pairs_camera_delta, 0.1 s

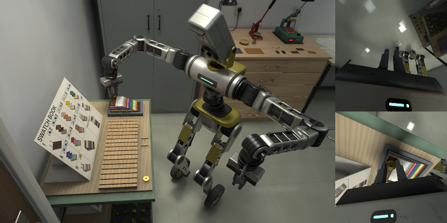R -312 -98 1332, -5 75 65, 77 -38 51, 25. L 257 265 844, -5 76 65, -71 -48 51, 14. Base. Camera 915, 5 -76 -65

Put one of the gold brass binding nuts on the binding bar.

R: position x=-1 y=+1 z=+0 rotation rx=-1.4 ry=+22.0 rz=+18.9 grip=-10 | L: position x=+0 y=+0 z=+0 | base forward=+0 left=+0 turn_left=+0.0
